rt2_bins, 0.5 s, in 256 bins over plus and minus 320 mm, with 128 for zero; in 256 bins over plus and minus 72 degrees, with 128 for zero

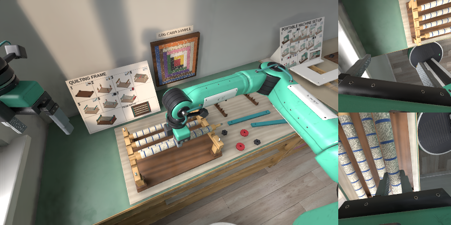R 533 -111 175, 0 0 -100, -94 34 0, 24. L 664 197 426, 0 0 -100, -71 -71 0, 110. Base. Camera 296 112 709, 52 -42 -75, -67 -74 -5

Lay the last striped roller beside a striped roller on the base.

0 127 132 117 128 128 128 255 128 128 128 128 128 128 0 128 128 128
